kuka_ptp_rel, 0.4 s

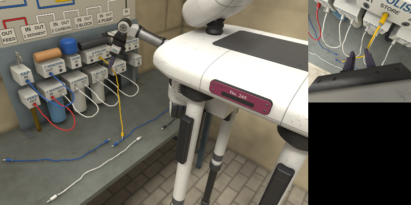R joints 62 94 -65 97 97 -93 0, 781 -79 336, 29 22 -93, 61 -79 0, 28. Torso joints 616. Base. Camera -154 637 855, 54 -63 -55, -74 -67 3

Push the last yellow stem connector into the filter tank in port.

PTP_REL {A1 2.97, A2 -3.32, A3 -0.92, A4 7.35, A5 6.63, A6 -6.05, A7 -27.78}
